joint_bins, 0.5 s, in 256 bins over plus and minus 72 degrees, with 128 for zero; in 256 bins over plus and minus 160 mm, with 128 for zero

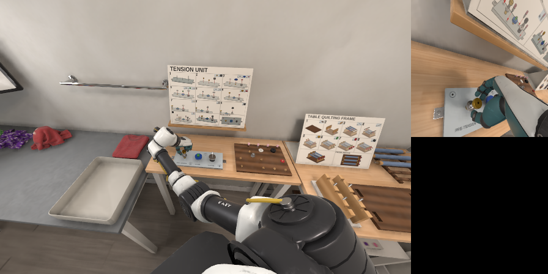R joints 38 -5 60 -41 -90 78, 578 -282 871, 0 1 -100, 21 -98 -1, 31, tips 15 24 124, 24 70 126, 6 69 125, -10 41 61, -22 39 55. Torso joints 375. Base. Head -37 41. Camera 70 -53 1483, 59 -45 -67, -60 -80 1

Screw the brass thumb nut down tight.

110 141 166 179 152 34 78 128 128 128 128 128 128 128 128 128 128 128 130 128 128 130 128 128 128 128 128 128
